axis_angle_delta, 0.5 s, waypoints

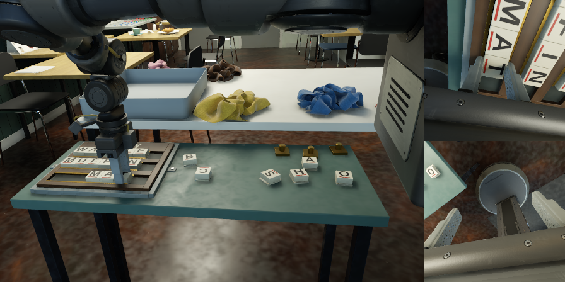R 322 -78 330, 0 0 -100, -26 -97 0, 110. L 321 677 34, 0 0 -100, 99 11 0, 33. Base. Camera -294 274 437, 87 24 -42, 25 -97 -5

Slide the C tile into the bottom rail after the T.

right position: 0.0 0.0 0.0
left position: 0.0 0.0 0.5; rotation: -0.09 -0.98 0.16 0.1; gripper: 4.4
base: 0.0 0.0 0.0
